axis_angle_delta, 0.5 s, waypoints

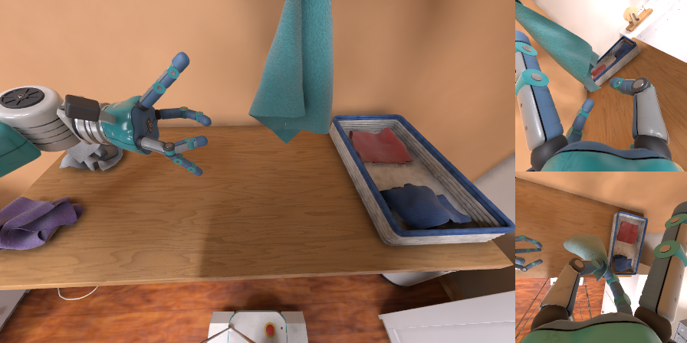R 431 -55 398, 37 -22 -90, -53 -85 -1, 0, tips 0 -5 121, 98 0 106, 0 9 122, -97 0 107. L 397 89 182, 7 -99 -13, -100 -7 1, 36, tips 0 25 123, 98 0 107, 0 -25 123, -99 0 106. Base. Head 0 48. Camera 155 0 355, 67 0 -74, 0 -100 0

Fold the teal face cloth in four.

right position: 0.2 -0.1 0.0; rotation: -0.34 -0.45 0.83 3.2; thumb: 0.0 0.7 -0.4; index: 0.1 0.0 -0.1; middle: 0.0 -1.1 -0.6; ring: -0.1 0.0 -0.1
left position: 0.0 0.0 -0.1; rotation: -0.76 -0.65 -0.06 0.3; thumb: 0.0 0.0 0.0; index: 0.0 0.0 0.0; middle: 0.0 -0.1 0.0; ring: 0.0 0.0 0.0
base: 0.0 0.0 0.0
head: 0.1 0.0
